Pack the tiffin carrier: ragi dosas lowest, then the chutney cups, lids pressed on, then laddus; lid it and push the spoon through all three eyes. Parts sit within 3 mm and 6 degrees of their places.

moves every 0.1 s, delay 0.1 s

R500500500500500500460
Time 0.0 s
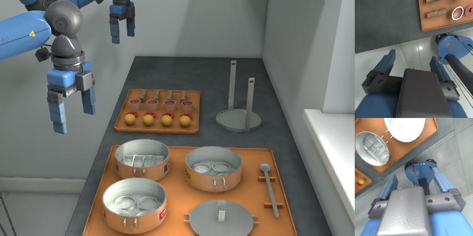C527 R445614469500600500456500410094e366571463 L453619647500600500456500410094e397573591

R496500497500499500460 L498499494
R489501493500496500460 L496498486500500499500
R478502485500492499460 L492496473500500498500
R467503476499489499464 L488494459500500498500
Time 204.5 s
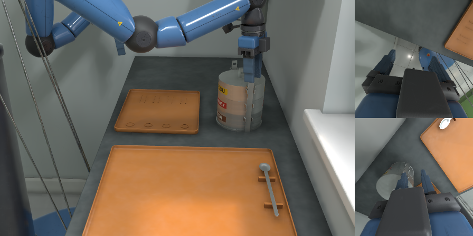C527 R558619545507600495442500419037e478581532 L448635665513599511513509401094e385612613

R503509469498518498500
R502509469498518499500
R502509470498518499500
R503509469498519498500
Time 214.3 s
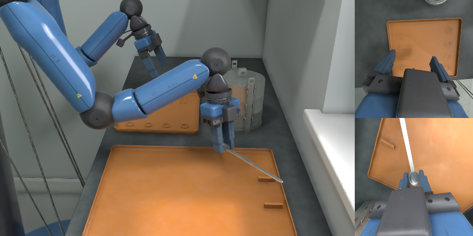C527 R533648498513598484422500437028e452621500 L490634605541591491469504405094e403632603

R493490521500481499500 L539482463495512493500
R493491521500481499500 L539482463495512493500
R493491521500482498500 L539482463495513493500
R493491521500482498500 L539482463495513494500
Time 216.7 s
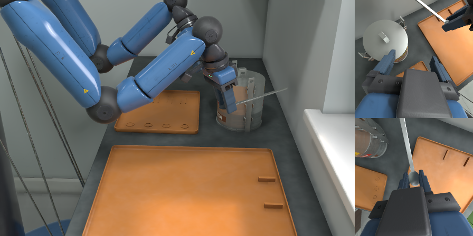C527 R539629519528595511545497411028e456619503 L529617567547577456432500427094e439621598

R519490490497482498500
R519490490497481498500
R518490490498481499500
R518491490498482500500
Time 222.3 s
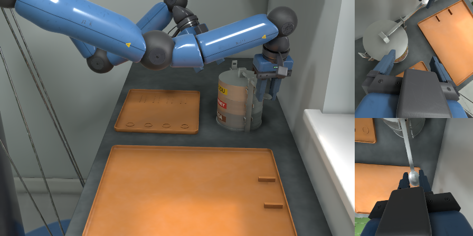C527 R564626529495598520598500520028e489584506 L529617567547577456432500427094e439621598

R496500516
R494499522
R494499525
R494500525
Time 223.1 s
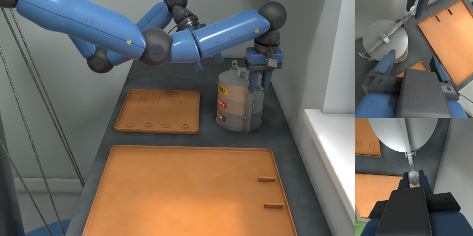C527 R561626544496598520598500520028e487584514 L529617567547577456432500427094e439621598

R497500511
R497499510
R498499507
hold
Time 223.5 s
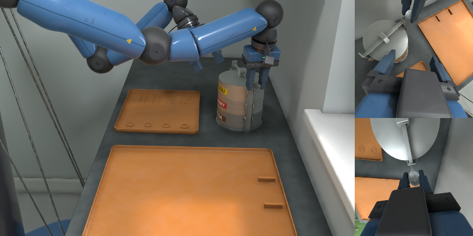C527 R560626549496598520598500520028e487584516 L529617567547577456432500427094e439621598

R499499501
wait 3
R499500500
R499500500500500500514
hold
R499500500
hold
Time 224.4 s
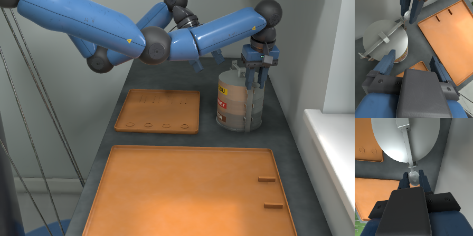C527 R560626550496598520598500520028e486584517 L529617567547577456432500427094e439621598

hold
hold
hold
hold
R501492496 L496494498
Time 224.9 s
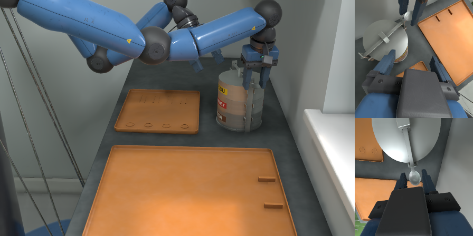C527 R559626550496598520598500520042e486584517 L529617567547577456432500427094e439621598

R502485490 L491487497
R504479480500500499500 L487480495
R507477472501500498500 L485476493
R508478466501500498500 L487480494
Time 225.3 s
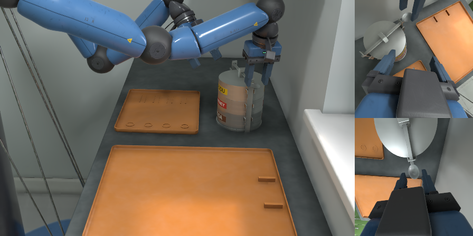C527 R560621545496598520598500520042e487583515 L525612566547577456432500427094e439621598

R508481465500500498500 L492488496
R507486474500500497500 L496495498
R504491485500500496500
R501496493
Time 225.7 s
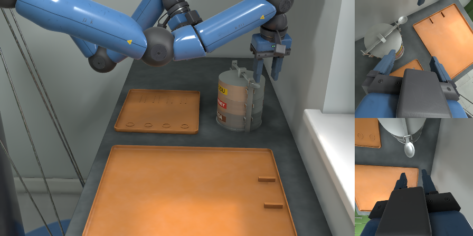C527 R564612531500598521598495520042e489582508 L521606564547577456432500427094e441620597

hold
hold
hold
R500500500
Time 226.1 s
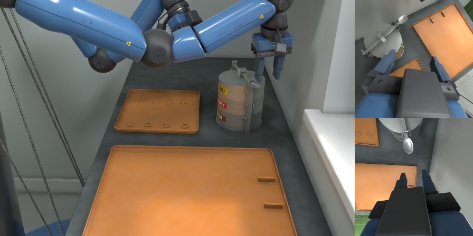C527 R564611530502598521598494520042e489583507 L521606564547577456432500427094e441620597

hold
R500500500 L500499500
R501500501
hold
R500500500
hold
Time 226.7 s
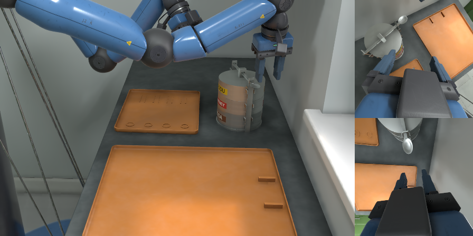C527 R565612530502598521598494520042e489582507 L521606564547577456432500427094e441620597

L499499499
hold
hold
L500500500
hold
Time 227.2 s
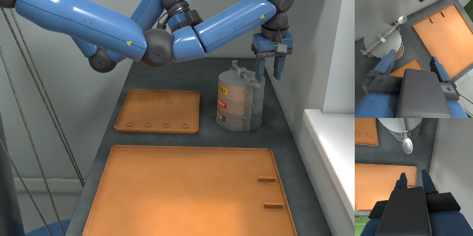C527 R565612530502598521598494520042e489583507 L521605564547577456432500427094e441620596

hold
hold
hold
hold
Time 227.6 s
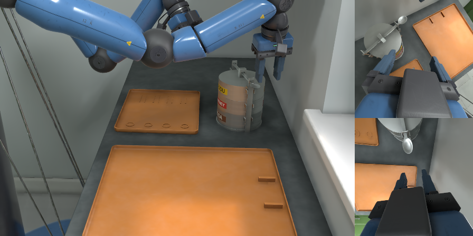C527 R565612530502598521598494520042e489583507 L521606564547577456432500427094e441620596

hold
hold
hold
hold
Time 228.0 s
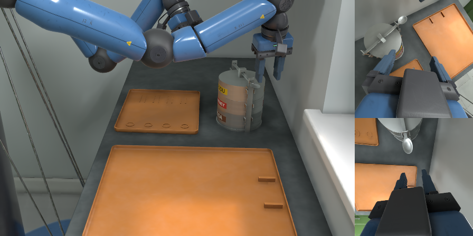C527 R565612530502598521598494520042e489583507 L521606564547577456432500427094e441620596

done
